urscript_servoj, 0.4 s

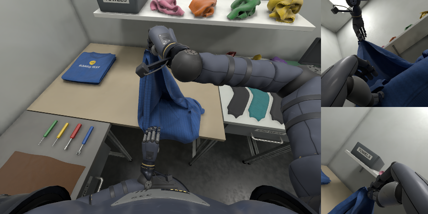R joints 83 29 -79 122 9 -72 78, 563 32 352, 67 27 -70, 64 26 72, 0, tips 15 39 125, 21 49 125, 3 45 125, -13 47 121, -28 49 110. L joints -5 21 -66 92 -121 -69 123, 381 14 15, 96 -17 -24, -23 5 -97, 36, tips 15 -21 124, 21 -73 125, 4 -72 125, -13 -73 121, -28 -75 109. Torso joints 694. Base. Head 0 54. Camera 123 0 595, 58 0 -81, 0 -100 0
servoj([1.4497, 0.5085, -1.3845, 2.1368, 0.1632, -1.2595, 1.3569]) # right
rq_move(255) # right
set_thumb([0.015, 0.039, 0.125]) # right
set_index([0.021, 0.049, 0.125]) # right
set_middle([0.003, 0.045, 0.125]) # right
set_ring([-0.013, 0.047, 0.121]) # right
set_little([-0.028, 0.049, 0.110]) # right
servoj([-0.0786, 0.3687, -1.1445, 1.6088, -2.1077, -1.1985, 2.1402]) # left
rq_move(159) # left
set_thumb([0.015, -0.021, 0.124]) # left
set_index([0.021, -0.073, 0.125]) # left
set_middle([0.004, -0.072, 0.125]) # left
set_ring([-0.013, -0.073, 0.121]) # left
set_little([-0.028, -0.075, 0.109]) # left
set_torso([0.694])
set_base([0.000, 0.000, 0.0000])
set_head([-0.0015, 0.9500])

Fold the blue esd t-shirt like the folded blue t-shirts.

servoj([1.4631, 0.5074, -1.3661, 2.1560, 0.1623, -1.2790, 1.3522]) # right
set_thumb([0.020, 0.075, 0.106]) # right
set_index([0.019, 0.030, 0.116]) # right
set_middle([0.006, 0.036, 0.120]) # right
set_little([-0.027, 0.049, 0.110]) # right
servoj([-0.1300, 0.4003, -1.1685, 1.6498, -2.1356, -1.2377, 2.1237]) # left
rq_move(123) # left
set_thumb([0.015, -0.014, 0.124]) # left
set_index([0.021, -0.080, 0.125]) # left
set_middle([0.004, -0.079, 0.125]) # left
set_ring([-0.013, -0.080, 0.121]) # left
set_little([-0.028, -0.082, 0.109]) # left
